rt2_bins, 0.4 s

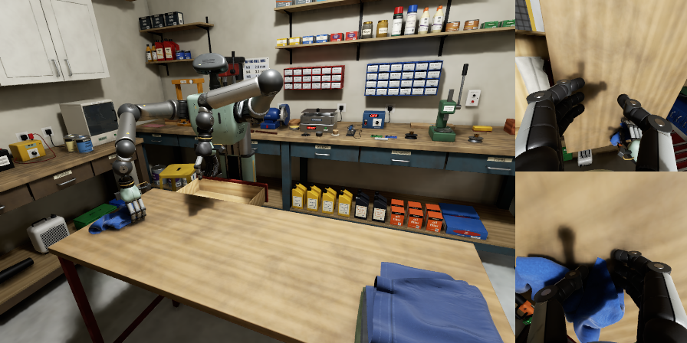R 640 -116 861, 0 0 -100, 33 94 0, 39, tips 0 -29 145, 23 27 146, 0 28 147, -23 27 146. L 466 169 1024, 21 0 -98, 98 -1 21, 50, tips 0 34 145, 23 -33 146, 0 -33 146, -23 -33 146. Base. Camera 1350 852 1463, -84 -40 -37, -41 91 -5

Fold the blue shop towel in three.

0 133 127 126 128 128 128 176 128 128 128 128 128 128 128 128 128 128 128 128 128 128 128 128 128 128 153 128 128 128 128 128 128 128 128 128 128 128 128 128 128 128
